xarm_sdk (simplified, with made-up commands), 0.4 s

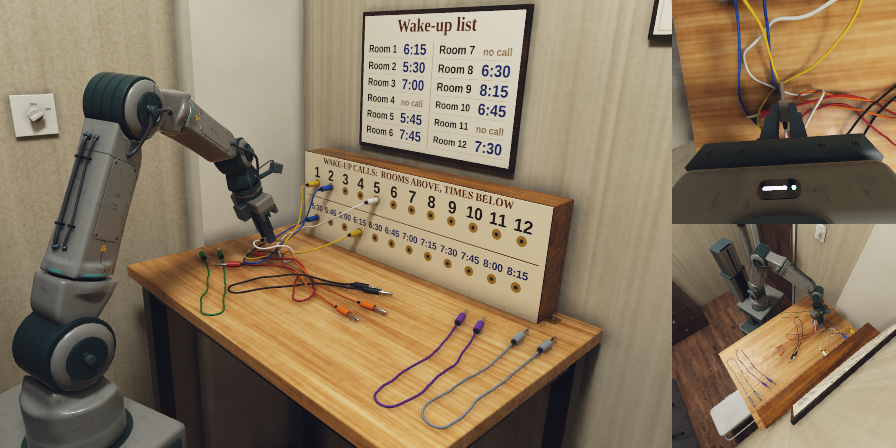R 617 28 65, 38 -12 -92, -31 -95 0, 13. Camera -378 -719 497, 83 47 -31, 49 -87 2
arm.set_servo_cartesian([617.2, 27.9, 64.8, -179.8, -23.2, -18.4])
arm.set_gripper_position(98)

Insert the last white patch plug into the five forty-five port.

arm.set_servo_cartesian([622.9, 13.7, 82.1, -179.9, -28.2, -18.3])
arm.set_gripper_position(0)
